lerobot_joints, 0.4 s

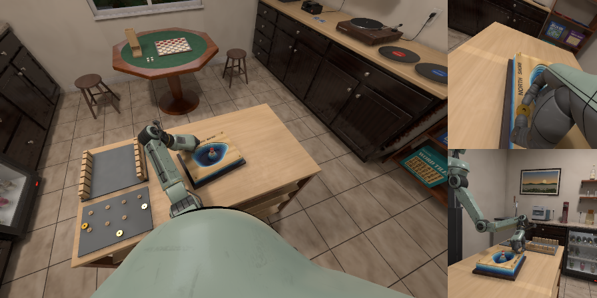R joints -23 28 81 -44 -106 102, 674 94 61, 25 -3 -97, 4 -100 4, 8, tips 22 37 128, 24 75 131, 8 54 76, -14 52 67. Torso joints 625. Base. Camera 103 -11 796, 59 -9 -80, -15 -99 0
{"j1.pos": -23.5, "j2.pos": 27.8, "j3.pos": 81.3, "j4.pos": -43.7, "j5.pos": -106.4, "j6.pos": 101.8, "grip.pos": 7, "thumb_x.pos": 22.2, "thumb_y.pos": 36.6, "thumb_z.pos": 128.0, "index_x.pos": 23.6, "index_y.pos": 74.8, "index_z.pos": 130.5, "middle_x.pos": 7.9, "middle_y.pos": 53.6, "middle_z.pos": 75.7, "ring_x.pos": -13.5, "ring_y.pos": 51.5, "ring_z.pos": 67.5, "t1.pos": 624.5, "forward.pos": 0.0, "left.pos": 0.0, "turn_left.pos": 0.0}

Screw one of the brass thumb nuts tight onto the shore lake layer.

{"j1.pos": -23.5, "j2.pos": 32.4, "j3.pos": 73.7, "j4.pos": -43.4, "j5.pos": -111.7, "j6.pos": 111.0, "grip.pos": 0, "thumb_x.pos": 23.2, "thumb_y.pos": 43.2, "thumb_z.pos": 125.4, "index_x.pos": 24.7, "index_y.pos": 67.6, "index_z.pos": 127.4, "middle_x.pos": 7.9, "middle_y.pos": 53.6, "middle_z.pos": 75.6, "ring_x.pos": -13.5, "ring_y.pos": 51.6, "ring_z.pos": 67.5, "t1.pos": 624.5, "forward.pos": 0.0, "left.pos": 0.0, "turn_left.pos": 0.0}
